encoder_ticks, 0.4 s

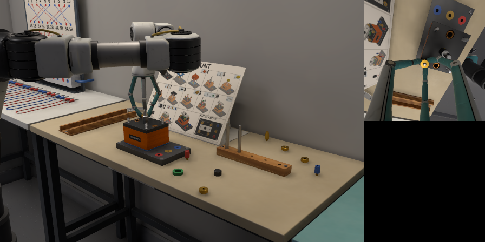R joints 96 73 -90 106 -89 92 72, 466 -341 107, 0 1 -100, -78 63 0, 17, tips 0 -15 198, 15 6 199, -11 9 198. Torso joints 311. Base. Camera -829 -868 532, 91 27 -31, 28 -96 -1
3144,2878,1029,3254,1040,3098,2866,17,0,-15,198,15,6,199,-11,9,198,311,0,0,2048

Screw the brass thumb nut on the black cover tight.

3138,2879,1037,3255,1039,3101,3108,30,0,12,187,-26,-9,179,22,-14,180,311,0,0,2048
